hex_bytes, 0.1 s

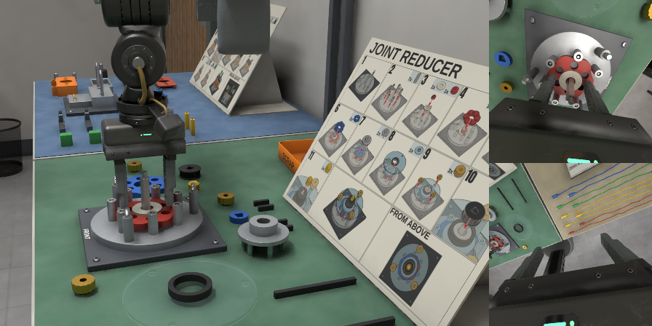R -9 28 303, 0 100 0, 15 0 -99, 110. L -141 345 794, 0 100 0, -95 0 -31, 55. Base. Camera 398, 0 34 94, 100 -1 0

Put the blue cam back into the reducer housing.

80080080080080080000080080074B80080080080E800800800
